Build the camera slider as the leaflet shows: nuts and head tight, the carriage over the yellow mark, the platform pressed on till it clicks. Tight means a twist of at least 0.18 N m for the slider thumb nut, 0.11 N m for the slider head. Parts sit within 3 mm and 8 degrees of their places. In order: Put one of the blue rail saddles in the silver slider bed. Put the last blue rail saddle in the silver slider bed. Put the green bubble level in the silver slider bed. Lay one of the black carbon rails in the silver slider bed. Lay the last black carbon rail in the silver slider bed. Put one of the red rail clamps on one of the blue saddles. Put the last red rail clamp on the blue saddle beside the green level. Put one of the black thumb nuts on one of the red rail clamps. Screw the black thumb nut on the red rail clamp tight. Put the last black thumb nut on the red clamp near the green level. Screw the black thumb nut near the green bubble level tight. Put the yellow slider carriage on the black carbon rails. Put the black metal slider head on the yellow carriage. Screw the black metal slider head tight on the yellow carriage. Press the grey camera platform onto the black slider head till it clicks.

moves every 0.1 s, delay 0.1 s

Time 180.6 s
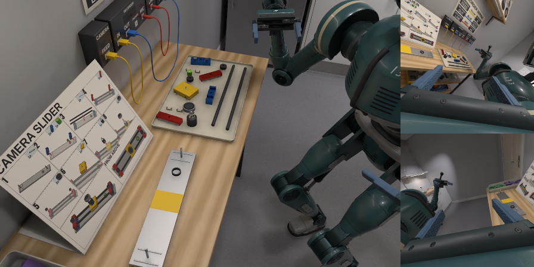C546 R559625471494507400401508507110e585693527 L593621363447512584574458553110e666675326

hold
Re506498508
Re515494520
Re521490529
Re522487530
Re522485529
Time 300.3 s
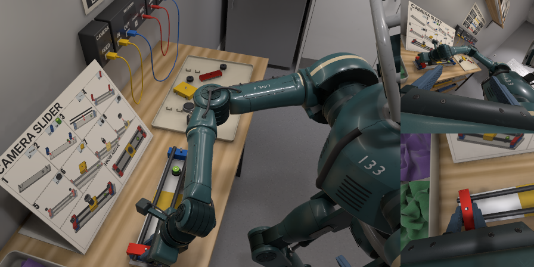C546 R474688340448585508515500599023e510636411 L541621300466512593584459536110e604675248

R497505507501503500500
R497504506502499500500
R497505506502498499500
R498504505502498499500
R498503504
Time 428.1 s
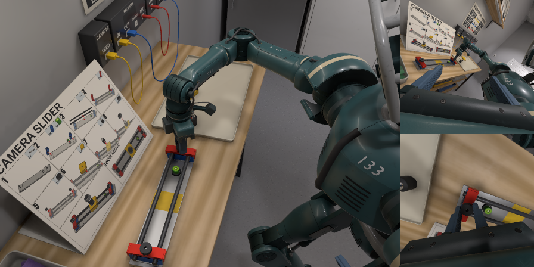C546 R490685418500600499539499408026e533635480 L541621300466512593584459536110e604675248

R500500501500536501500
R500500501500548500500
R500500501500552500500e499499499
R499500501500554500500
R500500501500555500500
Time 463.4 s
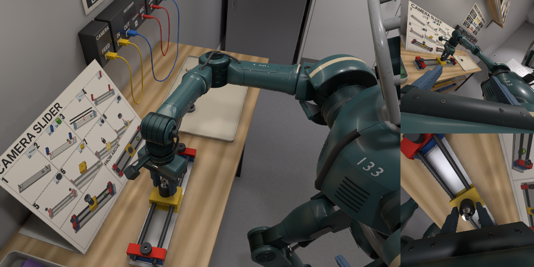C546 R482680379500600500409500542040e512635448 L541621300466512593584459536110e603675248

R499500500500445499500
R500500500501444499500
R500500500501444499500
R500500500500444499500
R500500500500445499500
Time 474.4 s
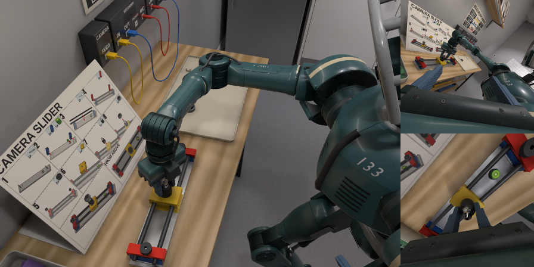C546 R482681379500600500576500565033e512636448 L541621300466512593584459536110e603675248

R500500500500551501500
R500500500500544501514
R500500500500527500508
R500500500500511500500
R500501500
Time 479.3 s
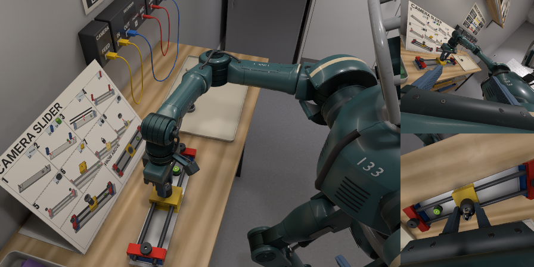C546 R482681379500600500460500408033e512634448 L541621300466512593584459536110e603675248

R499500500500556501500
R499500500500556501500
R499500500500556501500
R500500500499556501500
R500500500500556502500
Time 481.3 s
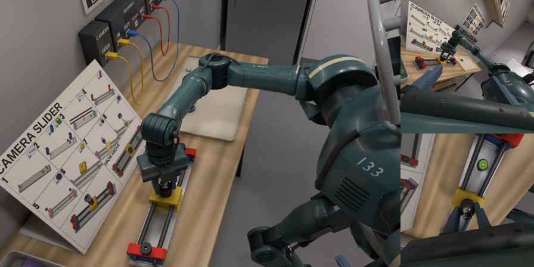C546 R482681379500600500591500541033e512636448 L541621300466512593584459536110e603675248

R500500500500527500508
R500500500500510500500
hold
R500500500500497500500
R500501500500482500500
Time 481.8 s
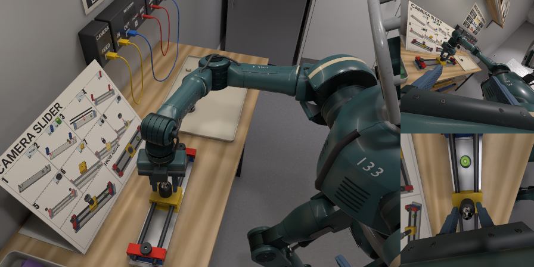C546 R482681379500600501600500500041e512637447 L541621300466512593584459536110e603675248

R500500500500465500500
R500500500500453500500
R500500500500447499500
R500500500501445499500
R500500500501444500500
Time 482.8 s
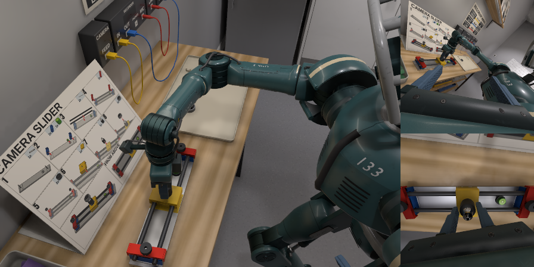C546 R482681379500600500486500599041e512636448 L541621300466512593584459536110e603675248

R500500500500444500500
R500500500501444500500
R500500500501444499500
R500500500500445499500
R500500500500444499500
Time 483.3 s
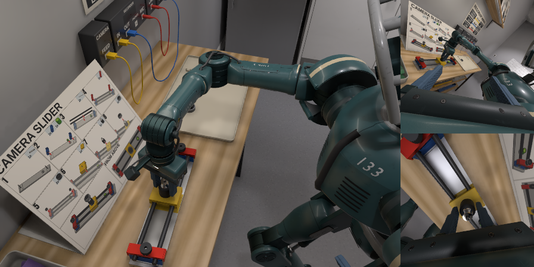C546 R482681379500600501409500542041e512635448 L541621300466512593584459536110e603675248

R500500500500444500500
R500500500500444500500
R499500500501444499500
R500500500501445499500
R500500500500444499500
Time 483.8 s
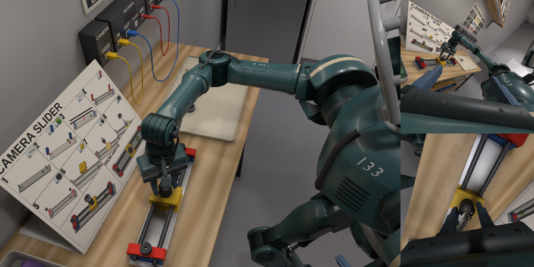C546 R482681379500600501416501447041e512634448 L541621300466512593584459536110e603675248

R500500500500444499500
R500500500500444500500
R500500499500445500500
R500500500501448500500
R500500500501456499500
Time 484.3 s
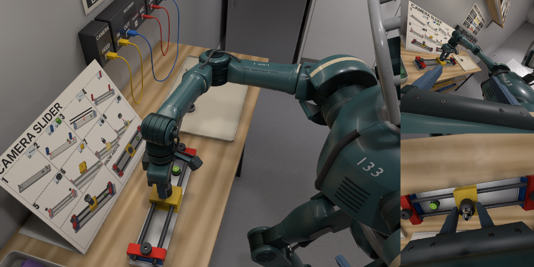C546 R482681379500600500498500400041e512634448 L541621300466512593584459536110e603675248

R500500500500473499500
R500500500500490500500
R500500500500498500500
R500500500500500500488
hold
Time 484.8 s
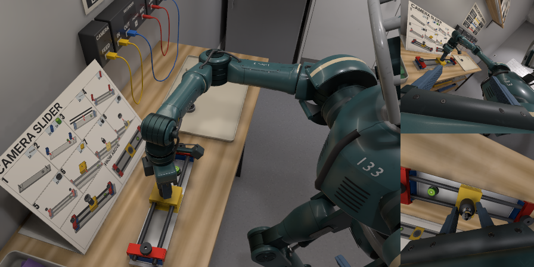C546 R482681379500600500531500405040e512634448 L541621300466512593584459536110e603675248

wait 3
R500500500500500500494
hold
hold
R500500500500518500500
R500500500500536500500
R500500500500548501500
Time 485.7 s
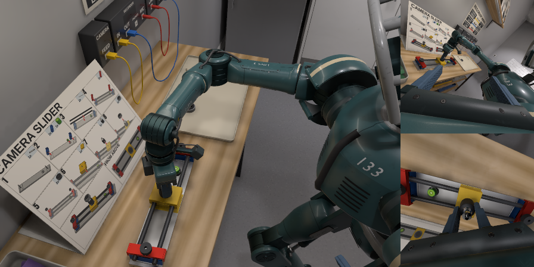C546 R482681379500600500522500402033e512634448 L541621300466512593584459536110e603675248

R500500500500552501500
R500500500500555501500e500499500
R500500500499556501500
R500500500499556501500
R500500500500556501500
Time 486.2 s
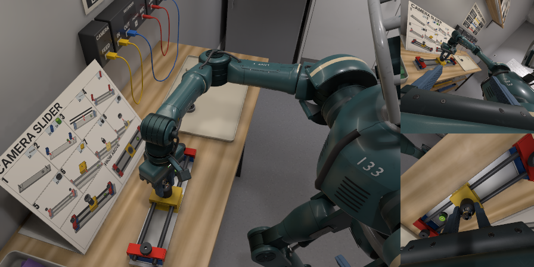C546 R482681379500600501436501424033e512634448 L541621300466512593584459536110e603675248

R500500500500557501500
R499500500500556501500
R499500500499556501500
R499500500500556501500
R500500500500556501500e500499500
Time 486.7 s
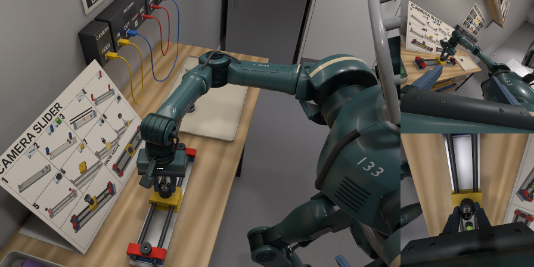C546 R482681379501600500401501513033e512635448 L541621300466512593584459536110e603675248

R499500500500556501500
R499500500500556502500
R499501501500556501500
R499501501500556501500
R499501501501556501500
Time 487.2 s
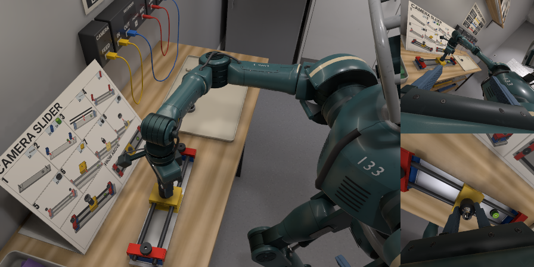C546 R482681379501600500457501590033e512635448 L541621300466512593584459536110e603675248

R499500501501555501500
R499500501501555501500e500497501
R499500501500556501500
R499500501501557501500
R499500501501556501500
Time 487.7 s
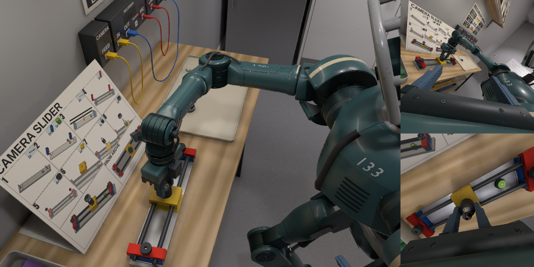C546 R482681379500600500544500590033e512636448 L541621300466512593584459536110e603675248

R500500501500555501500
R500500500500551501500
R500500500500545500514
R500500500500528500508
R500500500
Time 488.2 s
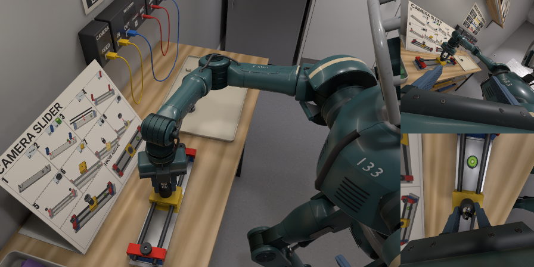C546 R482681379500600501599500516033e512637447 L541621300466512593584459536110e603675248

hold
R500500500500497500500
R500500500500482500500
R500500500500465500500
R500500500500453499500
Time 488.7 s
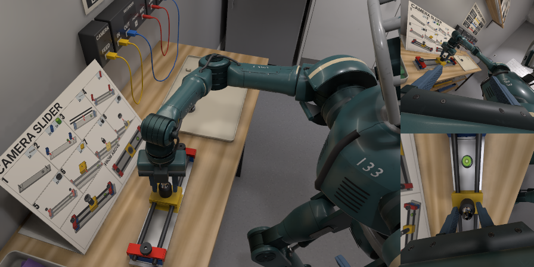C546 R482681379500600501600500509041e512637447 L541621300466512593584459536110e603675247

R500500500500447499500
R500500500500445499500
R500500500500444500500
R500500500501444500500
R500500500501445500500
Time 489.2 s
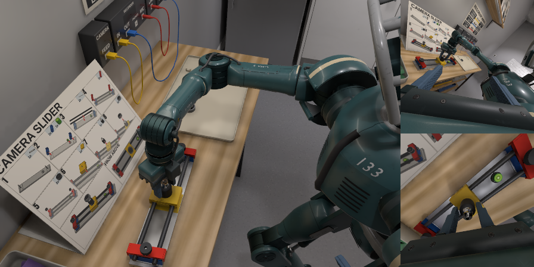C546 R482681379501600500553500585041e512636448 L541621300466512593584459536110e603675248

R500500500500445499500
R500500500500445499500
R499500500500444500500
R500500499500444500500
R500500500500444499500
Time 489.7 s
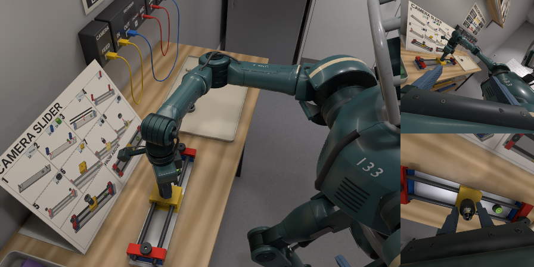C546 R482681379500600500458500591041e512635448 L541621300466512593584459536110e603675247

R500500500501444499500
R500500500501444500500
R500500500500445500500
R500500501500444499500
R500500500500444499500
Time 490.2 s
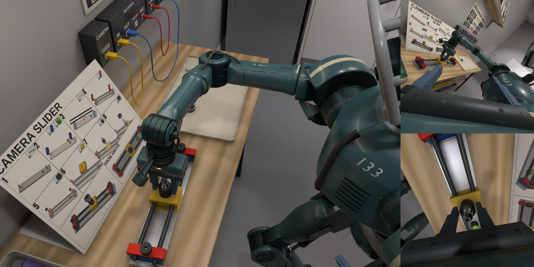C546 R482681379500600500401500514041e512635448 L541621300466512593584459536110e603675247

R500500500501444499500
R500500500501444499500
R500500500500444499500
R500500500500444499500
R500500500500444500500
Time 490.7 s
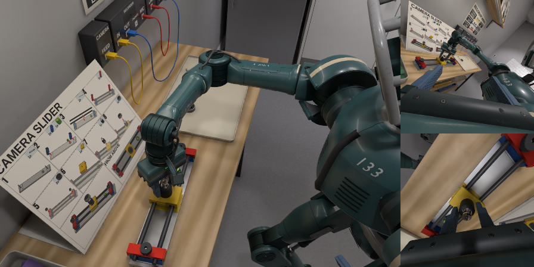C546 R482681379500600501435501424041e512634448 L541621300466512593584459536110e603675247

R500500500500445500500
R500500500500448499500
R500500500501455499500
R500500500501473500500
hold
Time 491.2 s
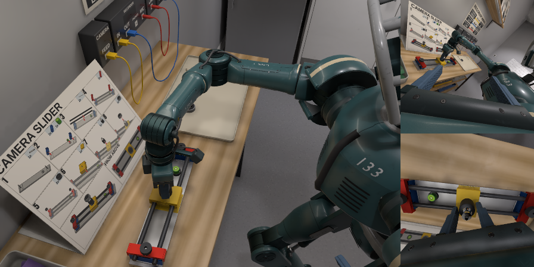C546 R482681379501600500522500402041e512634448 L541621300466512593584459536110e603675247

hold
R500500500500500500488
hold
hold
hold
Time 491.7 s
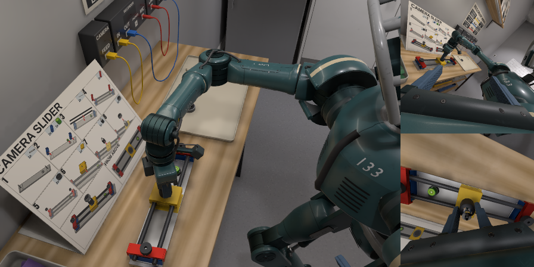C546 R482681379500600501531501405033e512634448 L541621300466512593584459536110e603675247

hold
R500500500500500500494
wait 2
R500500500499518500500
R500500500499536500500
R500500500499549500500
R500500500500553501500e500498500
R500500499500555501500
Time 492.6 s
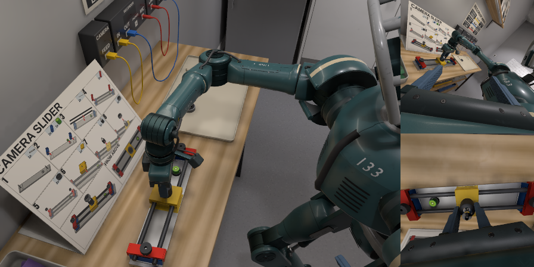C546 R482681379501600500489500401033e512634448 L541621300466512593584459536110e603675247

R500500499500556501500
R500501500499556501500
R500501500499556501500
R499501500499555501500
R499501500500556501500
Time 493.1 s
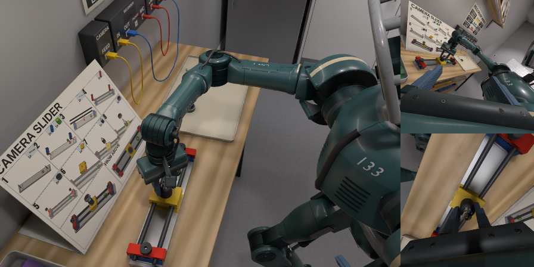C546 R482681379500600500411501455033e512634448 L541621300466512593584459536110e603675248

R499501500500556501500
R500501500500556501500
R500500501500556501500
R499500501500556502500e500497501
R499501500500556501500
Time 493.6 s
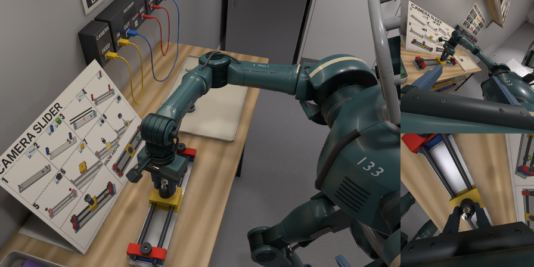C546 R482681379501600500409501542033e512635448 L541621300466512593584459536110e603675248

R499501500500556501500
R499501501501555501500
R499500501501555501500
R499500501501557501500
R499501500500557501500
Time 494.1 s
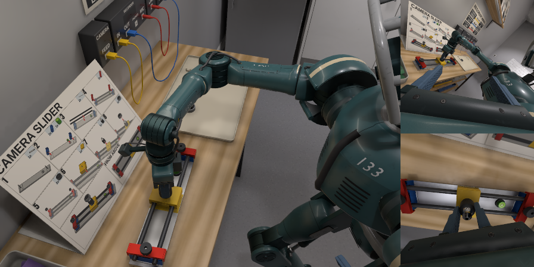C546 R482681379501600500495500600033e512635448 L541621300466512593584459536110e603675248

R499501500500556501500
R500500500500491500500
hold
hold
hold
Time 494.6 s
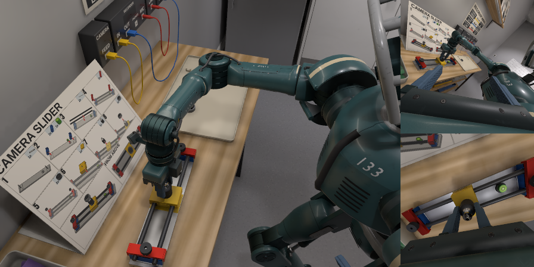C546 R482681379500600500529500596033e512636448 L541621300466512593584459536110e603675248

hold
R501500500500509500500
R501500500500519500500
R500500500500526500500
R500500500500528499500
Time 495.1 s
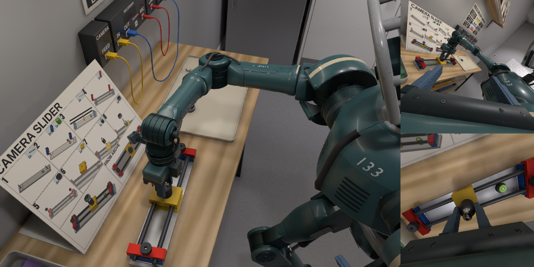C546 R482681379500600500534500594033e512636448 L541621300466512593584458536110e603675248

R500500500500527500500
R500500500500524500500
R500500500500515500500
hold
R500500500500502500500
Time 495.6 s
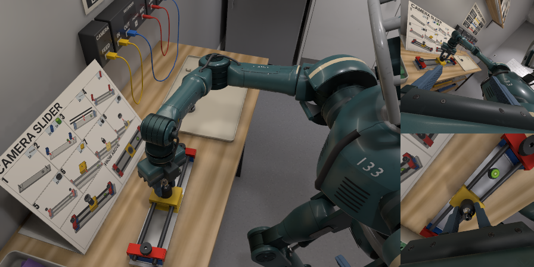C546 R482681379501600500572499570033e512637447 L541621300466512593584459536110e603675248

hold
hold
R500500500500501500514
hold
hold
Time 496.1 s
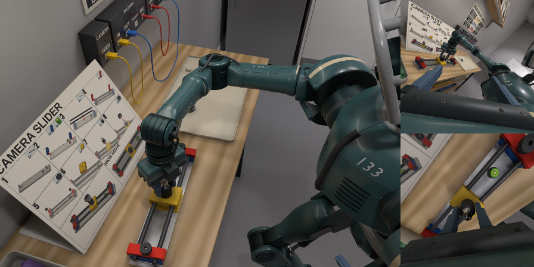C546 R482681379501600500573499568041e512637448 L541621300466512593584459536110e603675248

R500500500500500500500
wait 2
R500500500500484500500
R500500500500467500500
R500500500500455500500
R500500500500452500500
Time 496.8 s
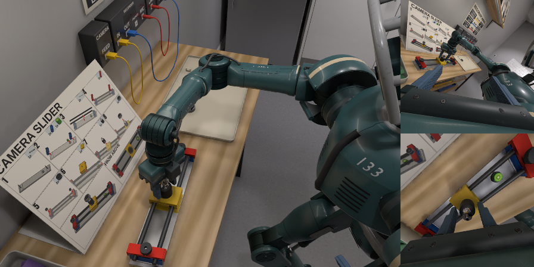C546 R482681379500600500556500583047e512637448 L541621300466512593584459536110e603675248

R500500500500450499500
R500500500501449499500
R500500500501449500500
R500500500500450500500
R500500500500449499500
